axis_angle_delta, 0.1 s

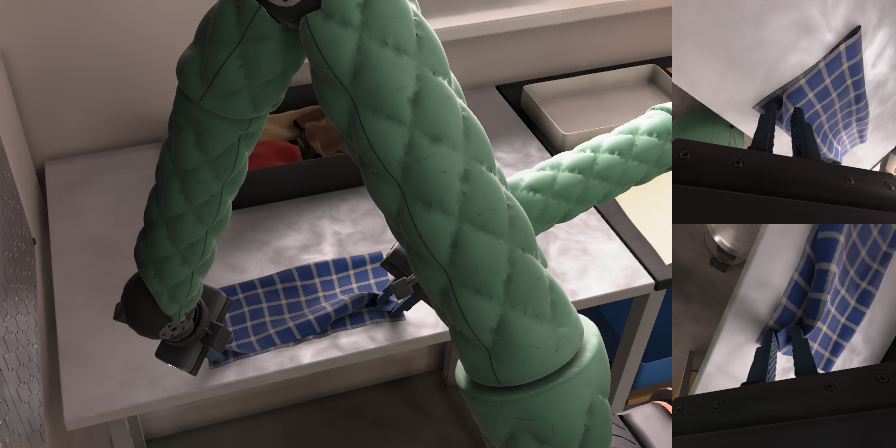R 508 359 24, 27 40 -88, 48 73 48, 18. L 447 612 24, 41 -26 -88, 74 -47 48, 18. Camera -356 519 943, 75 -7 -66, -9 -100 0

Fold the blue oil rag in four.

right position: 0.0 0.0 0.0; rotation: 0.40 -0.84 0.36 0.2
left position: 0.0 0.0 0.0; rotation: 0.33 -0.84 -0.43 0.2
